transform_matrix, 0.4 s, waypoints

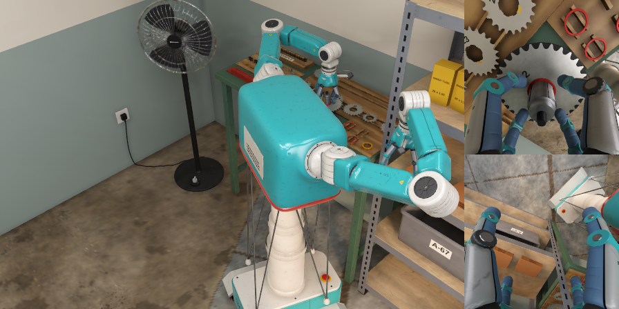R 254 -299 260, 0 0 -100, 0 100 0, 126, tips 0 -73 123, 72 0 123, 0 72 123, -72 0 123. L 315 307 109, 0 0 -100, 37 -93 0, 58, tips 0 36 123, 35 0 123, 0 -36 123, -35 0 123. Base. Camera -532 -1231 1263, 20 74 -64, 95 -31 -7
right matrix: -1.000 0.000 -0.003 0.254 0.000 1.000 0.001 -0.299 0.003 0.001 -1.000 0.260; gripper: 0.126; thumb: 0.000 -0.073 0.123; index: 0.072 0.000 0.123; middle: 0.000 0.072 0.123; ring: -0.072 0.000 0.123
left matrix: 0.928 0.372 -0.002 0.315 0.372 -0.928 0.002 0.307 -0.001 -0.003 -1.000 0.109; gripper: 0.058; thumb: 0.000 0.036 0.123; index: 0.035 0.000 0.123; middle: 0.000 -0.036 0.123; ring: -0.035 0.000 0.123
base: 0.000 0.000 0.000

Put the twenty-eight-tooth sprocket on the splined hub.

right matrix: -1.000 0.000 -0.004 0.254 0.000 1.000 0.002 -0.299 0.004 0.002 -1.000 0.260
left matrix: 0.933 0.360 0.000 0.358 0.360 -0.933 0.002 0.293 0.001 -0.002 -1.000 0.160; gripper: 0.103; thumb: 0.000 0.058 0.123; index: 0.059 0.000 0.123; middle: 0.000 -0.059 0.123; ring: -0.058 0.000 0.123
